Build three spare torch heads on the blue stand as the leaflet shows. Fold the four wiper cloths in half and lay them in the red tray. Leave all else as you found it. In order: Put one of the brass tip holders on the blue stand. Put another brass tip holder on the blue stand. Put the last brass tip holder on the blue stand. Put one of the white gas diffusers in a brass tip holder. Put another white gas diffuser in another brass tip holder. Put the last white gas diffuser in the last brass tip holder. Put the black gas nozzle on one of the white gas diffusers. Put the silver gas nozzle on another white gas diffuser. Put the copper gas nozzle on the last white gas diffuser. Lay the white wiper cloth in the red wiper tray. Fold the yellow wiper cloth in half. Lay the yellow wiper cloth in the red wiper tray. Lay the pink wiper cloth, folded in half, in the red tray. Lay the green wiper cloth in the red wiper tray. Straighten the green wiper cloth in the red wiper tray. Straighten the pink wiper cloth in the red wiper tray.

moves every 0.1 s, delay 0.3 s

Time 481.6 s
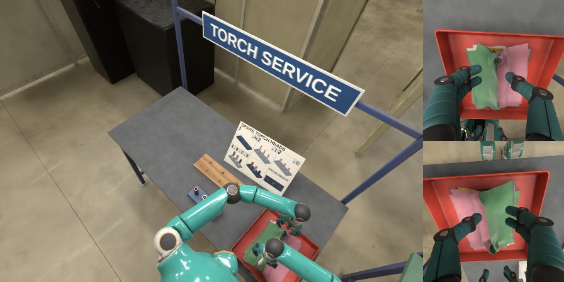C554 R555798298499600501429499571043t500470646i512530647m488529646e613737248 L589796332499600500571501429043t500531646i512471647m488471647e519739353

R493499505502500502500t500496500i500503500m500504500 L496499508502500502500t500503500i500497500m500497500
R492499505502500502500t500494500i500506500m500506500 L495499509502500502500t500506500i500494500m500494500
R491499506502500502500t500496500i500504500m500504500 L495499509502500502500t500503500i500497500m500497500
R491499506502500502500t500494500i500506500m500506500 L495500510502500502500t500507500i500493500m500493500
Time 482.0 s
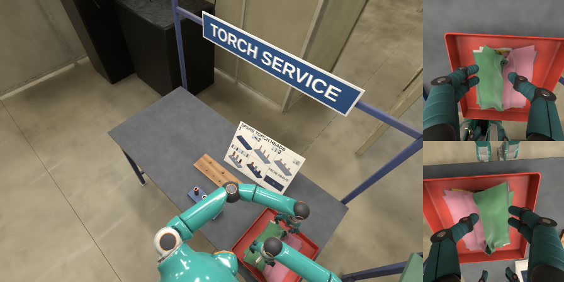C554 R553798300497600503429496571053t500464646i512535647m488534646e612737250 L588796335497600503571504429052t500535646i512466647m488466647e518739354

R492499506502500502500t500497500m500504500 L495500511502500502500t500503500i500496500m500496500
R491501506503500502500t500494500i500506500m500506500 L495501511503500503500t500506500i500493500m500493500
R491502506503500503500t500496500i500504500m500504500 L495503510503500503500i500496500m500496500
R491503506502500503500t500494500i500506500m500506500 L495504510502500502500t500507500i500494500m500494500
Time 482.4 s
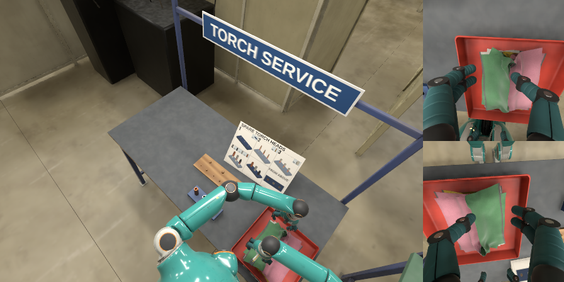C554 R549797303494600506430492571064t500459646i512540647m488540646e612738253 L585796340494600506571508430063t500541646i512460647m488461647e517738355

R491504506502500502500i500504500m500504500 L495506511502500502500t500504500
R491505506502500502500t500494500i500506500m500506500 L495508510502500502500t500506500i500494500m500494500
R491505506502499502500t500496500i500504500m500504500 L495508510502500502500
R492506506502500502500t500494500i500506500m500506500 L495508510502500502500t500506500i500494500m500494500
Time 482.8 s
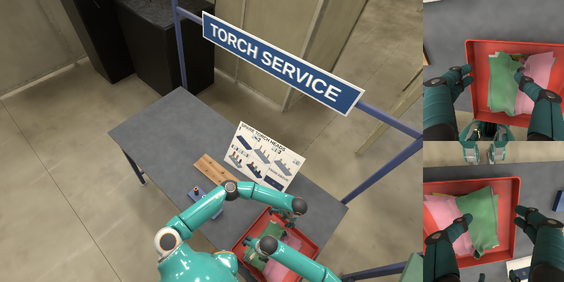C554 R545798305490599510430486570075t500453646i512546647m488546646e611740255 L583797344490599510570514430075t500547646i512455647m488455647e516738356

R492506506502500502500t500497500i500503500m500503500 L495509509502500502500t500504500
R492506505t500495500i500506500m500506500 L496510508t500506500i500494500m500494500
R493506505501500501500t500498500i500503500m500503500 L496510508501500501500t500503499i500497499m500497499
R494507505502500501500t500494500i500506500m500506500 L496509508501500501500t500506499i500494499m500494499
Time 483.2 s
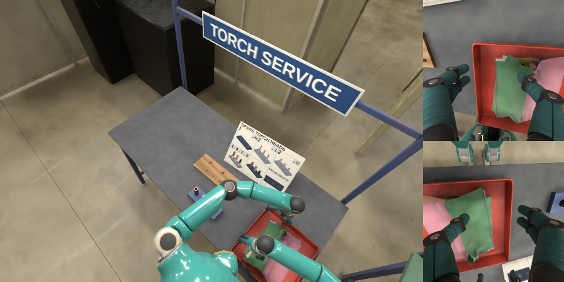C554 R541801308487598513430482569087t500447646i512551647m488551647e610742257 L581800349487598513570518431087t500553646i512449647m488449647e515739357

R494507504t500497500i500503500m500502500 L496509507501500501500t500503500i500497500m500497500
R495506503t500493500i500507500m500507500 L496509506t500506500i500494500m500494500
R495505503t500498500i500503500m500503500 L496508505t500502500i500498500m500498500
R496504503500500501500t500493500i500507500m500507500 L497506504t500506500i500494500m500494500
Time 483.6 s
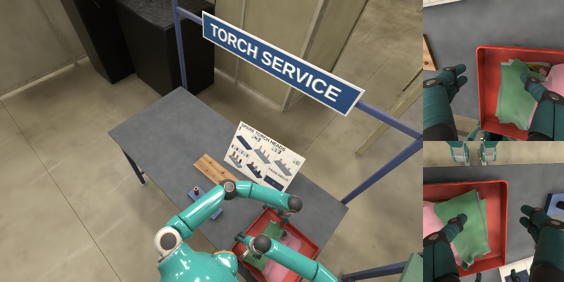C554 R538803310486598514430480569097t500442646i512556647m488556647e608745260 L579805352486598514570520431098t500558645i512443647m488443646e515741358

R497503503t500497500i500503500m500503500 L498505502t500502500i500497500m500497500
R499503502t500495500i500504500m500505500 L499504501t500505500i500495500m500495500
R500503501 L499504501
R500505500 L500508501t500502500
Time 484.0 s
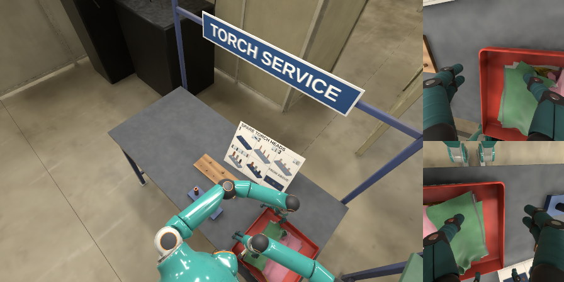C554 R535806312485598515430479569110t500436646i512563647m488563647e607747262 L577808355485598514569521431110t500564645i512437647m488437647e513743360

R499507500 L500514500
R499508500 L500517500
R500507500 L500515500
R500504500 L500508499
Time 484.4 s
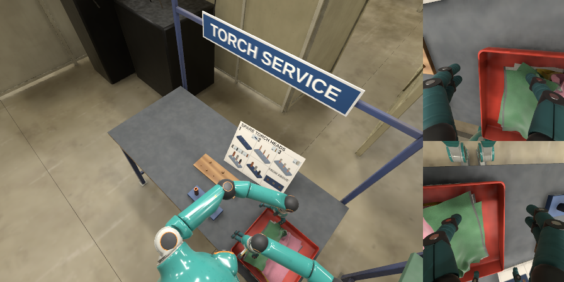C554 R535807312485598515430479569115t500433646i512565647m488566647e607748262 L577811355485598514569521431115t500567645i512434647m488435647e513744360

R500502500
L500500500
hold
L500501500
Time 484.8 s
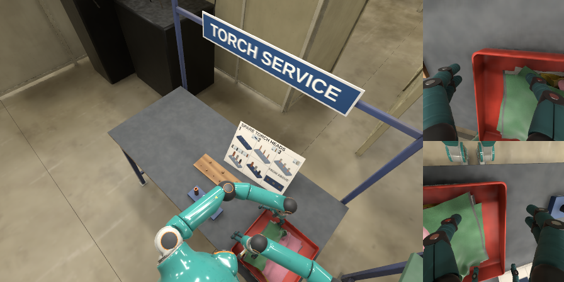C554 R535810312485598515430479569115t500433646i512565647m488566647e607750262 L577816355485598514569521431115t500567645i512434647m488435647e513748359

L499505501
L499508503
L499508503
L500507501
L500506500
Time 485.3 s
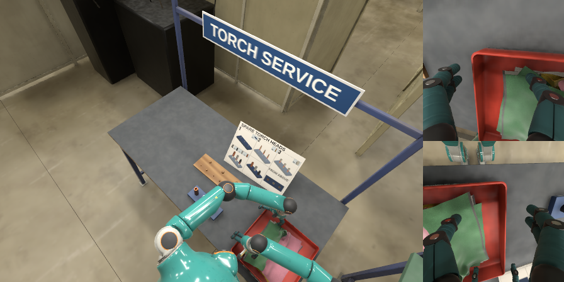C554 R535810312485598515430479569115t500433646i512565647m488566647e607750262 L577818355485598514569521431115t500567645i512434647m488435647e513749359

L499504500
L498503502
L496503504
L495502505
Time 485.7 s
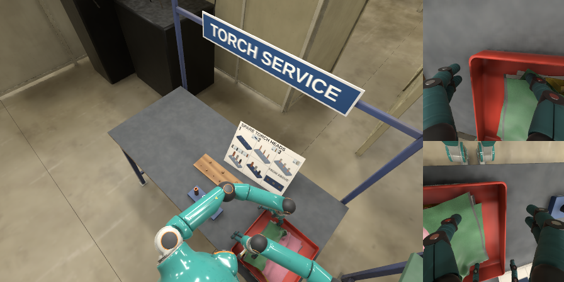C554 R535810312485598515430479569115t500433646i512565647m488566647e607750262 L577820356485598514569520431115t500566645i512434647m488435647e513750359

L494502506
L493502506t500498501
L493502506t500497501
L495502504
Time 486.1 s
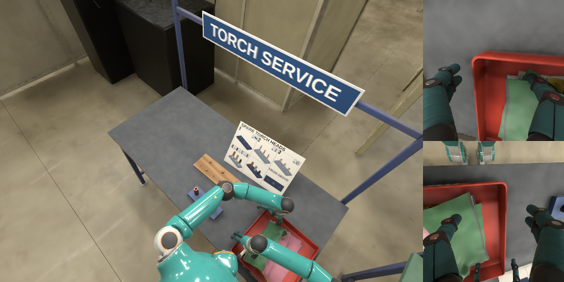C554 R535810312485598515431479569115t500433646i512565647m488566647e607750262 L575820357486598514570520431117t500568645i512434647m488435647e511750361

Lt500496502
Lt500496502
Lt500495502
L499502501
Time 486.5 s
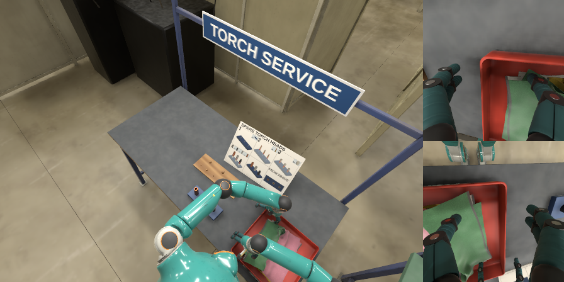C554 R535810312485598515430479569115t500433646i512565647m488566647e607750262 L574820359486598514570519431117t500569645i512434647m488435647e510749363

L500500500t500495501
L501499500
L500499500
L499499501
L498499502
L497499503
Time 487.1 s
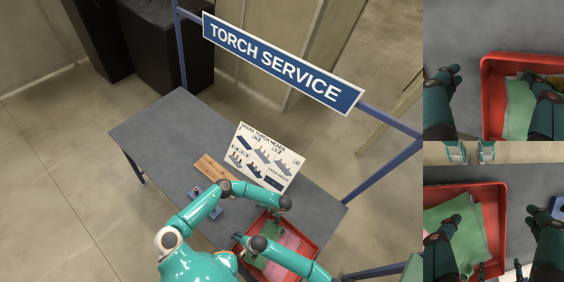C554 R535810312485598515431479569115t500433646i512565647m488566647e607750262 L574820358486598514570520431114t500565646i512434647m488435647e510749363

L496500504t500501500
L496501504t500502499
R500500500 L496500504t500503499
L497500503
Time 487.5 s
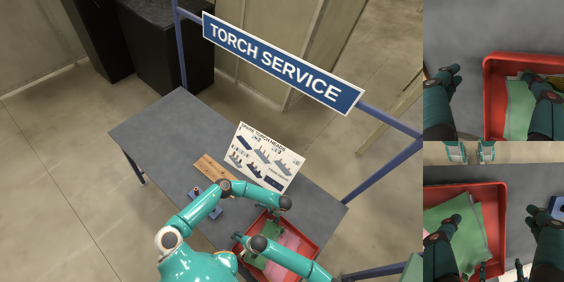C554 R535810312485598515430479569115t500433646i512565647m488566647e607750262 L573819359485598514569520431112t500564646i512434647m488435647e509749363

L498500502
hold
hold
hold
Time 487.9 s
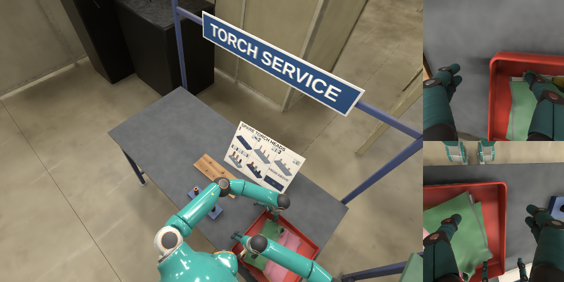C554 R535810312485598515430479569115t500433646i512565647m488566647e607750262 L571819361485598514569521431115t500566646i512434647m488435647e508749365

L498500501
L496501502
L494501503
L494501503
L494500504
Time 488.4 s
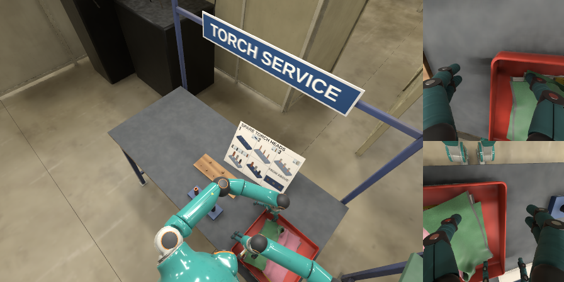C554 R535810312485598515430479569115t500433646i512565647m488566647e607750262 L571819361485598514569521431115t500567645i512434647m488435647e507749366

L494500504
L494501504
L494501504
L495500504
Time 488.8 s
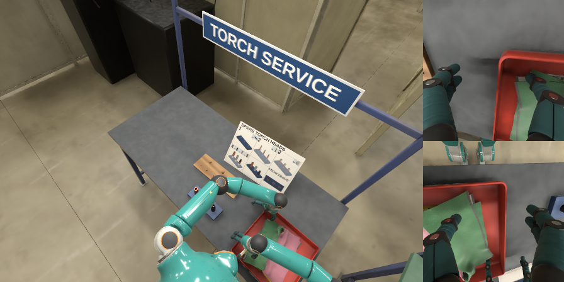C554 R535810312485598515430479569115t500433646i512565647m488566647e607750262 L568819363485598514569521431115t500567645i512434647m488435647e504748368

L496500503
hold
L499500501
hold
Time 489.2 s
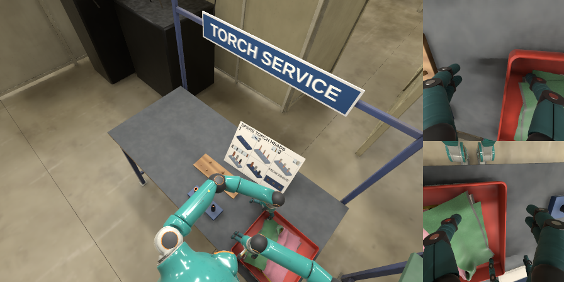C554 R535810312485598515430479569115t500433646i512565647m488566647e607750262 L566820365485598514569521431115t500567645i512434647m488435647e503748369

L500500500
hold
hold
R500502500 L500496500
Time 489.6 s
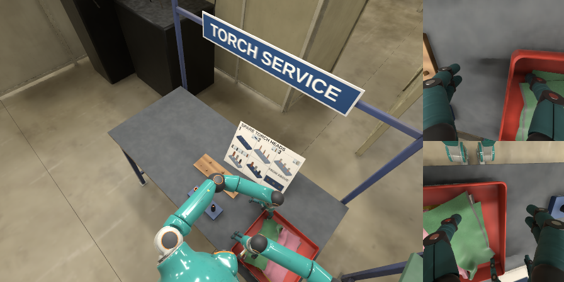C554 R535810312485598515430479569115t500433646i512565647m488566647e607750262 L565820365485598514569521431115t500567645i512434647m488435647e502748370

R500504500 L500492499
R499507500 L499490496
R499509500e499502502 L497490492
R498510500 L496493487
R498510499 L495496482
R499510499 L496500481
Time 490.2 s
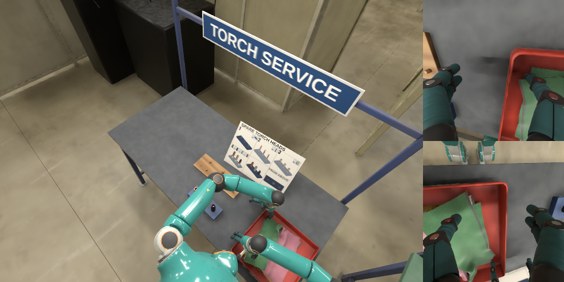C554 R535812312485598515430479569115t500433646i512565647m488566647e607751262 L565817364485598514569521431115t500567645i512434647m488435647e502747370

R499510499 L497504483
R499510499 L498507487
R500509500 L499508493
R500508501 L500508497
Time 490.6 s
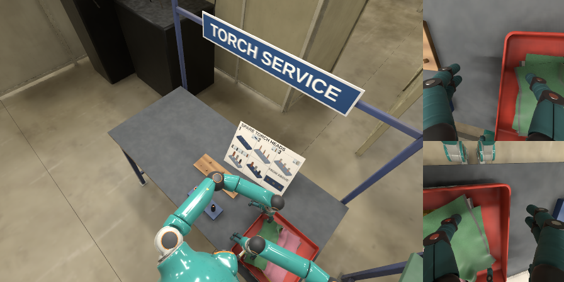C554 R534816312485598515430479569115t500433646i512565647m488566647e606753263 L563815357486598515569521431115t500567645i512434647m488435647e502745370

R500507500 L500507499
R500505500 L500505500
R500504500 L500504500
hold
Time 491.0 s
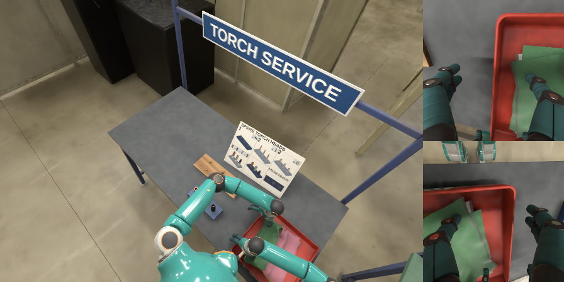C554 R534820312485598515430479569115t500433646i512565647m488566647e606756263 L563818354485598515569521431115t500567645i512434647m488435647e502747369

hold
Rt500501500
hold
R501499500t500501500 L500500500
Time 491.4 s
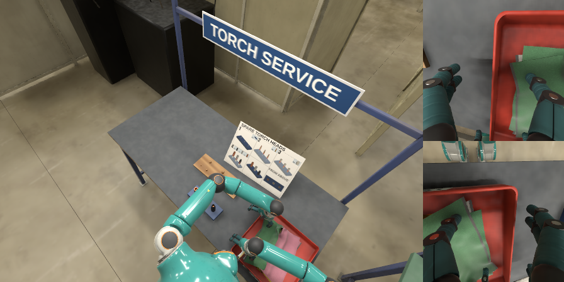C554 R534821312485598514430479569115t500433646i512565647m488566647e606757263 L563820354485598514569520431115t500567645i512434647m488435647e502748369

R501497500t500501500 L501499500
R500498502 L502499501
R500499504 L503499502
R500499506t500499500 L505499503
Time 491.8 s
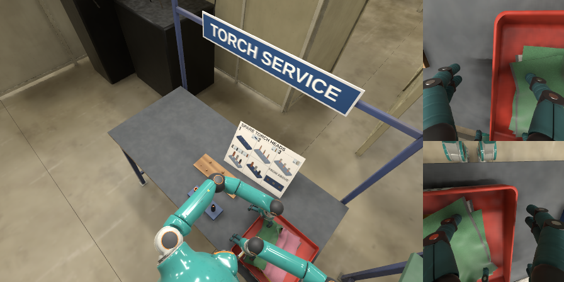C554 R534821312485598514430479569114t500434646i512565647m488566647e606756263 L563820354486598514569520431115t500566645i512434647m488435647e502748369

R500499508 L506500503
R500500509 L507500503
R500500508 L506500503
R500500504 L504500502
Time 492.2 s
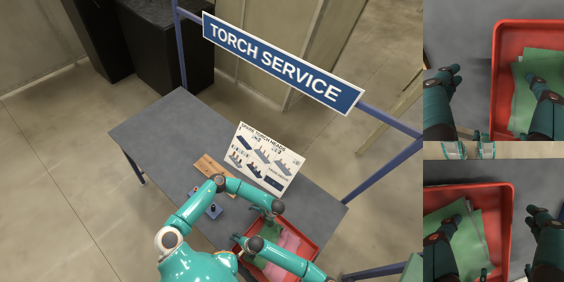C554 R534820314485598515430479569115t500434646i512565647m488566647e605756264 L564819354485598514569521431115t500567645i512434647m488435647e503748369

hold
hold
R500500500
hold
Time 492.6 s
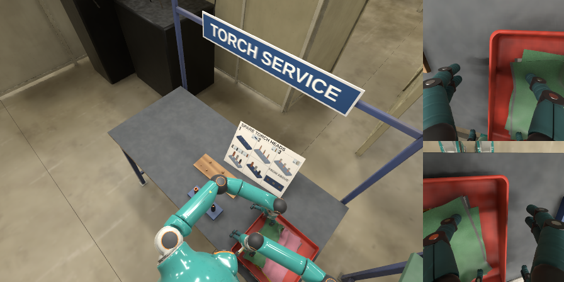C554 R534820316485598515430479569115t500433646i512565647m488566647e604756265 L566819355485598514569521431115t500567645i512434647m488435647e505748367

hold
R500499500 L500499500
hold
R500499501
R500500503 L502500500
R500500505 L504500501
R500500506 L505500502
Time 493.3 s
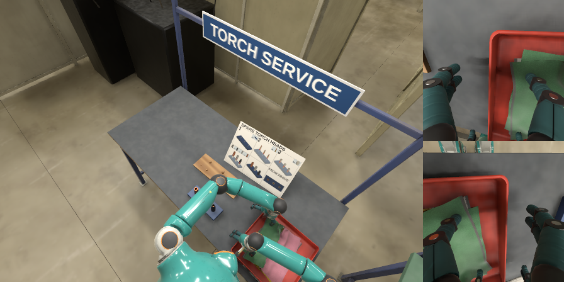C554 R534820316485598515430479569115t500433646i512565647m488566647e604756265 L566819355485598514569521431115t500567645i512434647m488435647e505748367

R500500506 L505500502
R500500506 L505500501
R499500506 L504500501
hold
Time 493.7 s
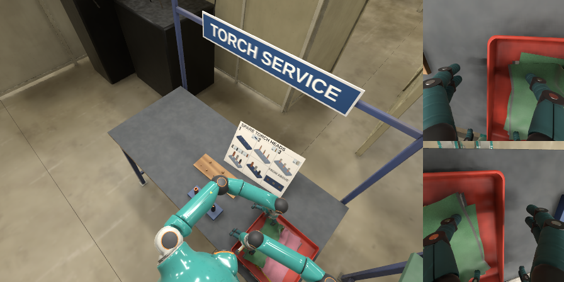C554 R534820319485598515430479569115t500433646i512565647m488566647e604756266 L568819356485598514569521431115t500567645i512434647m488435647e506748366

R500500501 L501500500
hold
hold
R499497500 L498498502
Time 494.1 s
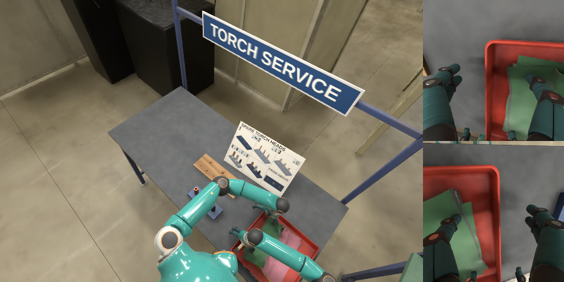C554 R534820321485598515430479569115t500433646i512565647m488566647e603756267 L569819356485598514569521431115t500567645i512434647m488435647e507748366

R497495501 L496495503
R494495502 L493495506
R491497503 L490497508
R491499503 L489499510
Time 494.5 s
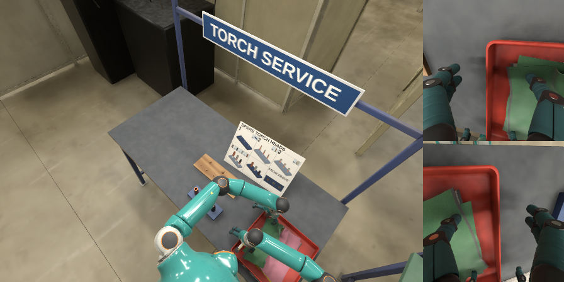C554 R534819321485598515431479569115t500433646i512565647m488566647e603756267 L569818357485598514569521431115t500567645i512434647m488435647e507748366

R492502503 L489502509
R495506503 L492505507
R497508502 L495507505
R499507501 L498507502
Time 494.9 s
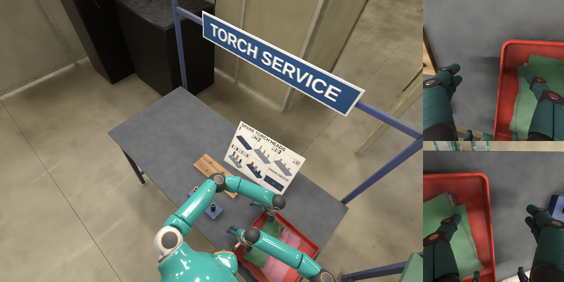C554 R530818322485598515430479569115t500433646i512565647m488566647e600755271 L564817361485598514569521431115t500567645i512434647m488435647e502747370

R500506500 L499506501
L500503500
hold
hold
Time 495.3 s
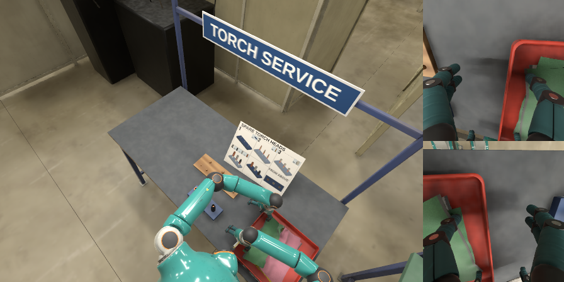C554 R529821323485598515430479569115t500433646i512565647m488566647e600757272 L563820362485598514569521431115t500567645i512434647m488435647e501748371

hold
Rt500501500
hold
R499500499
R498500497
R497500496
R496500495
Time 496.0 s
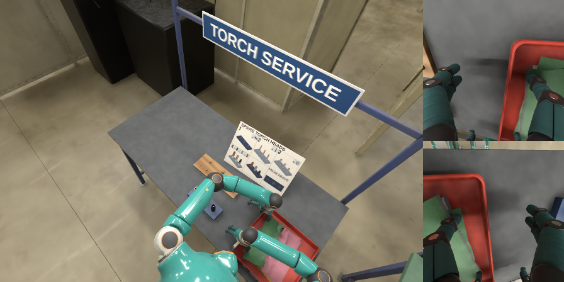C554 R529822323485598515430479569115t500433646i512565647m488566647e600758272 L563820362486598514569520431115t500567645i512434647m488435647e501748371

R495500494
R495500494
R495500495
R495500494
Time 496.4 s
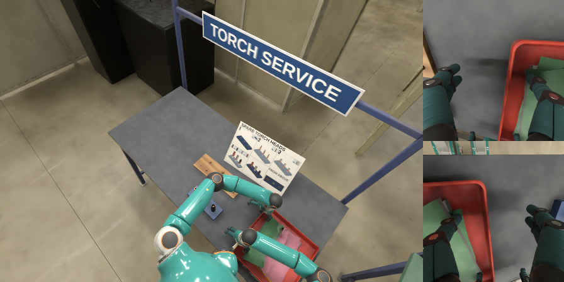C554 R527822320485598515430479569115t500434646i512565647m488566647e599758272 L563820362486598514569520431115t500567645i512434647m488435647e501748371

R495500494
hold
R499500499
hold
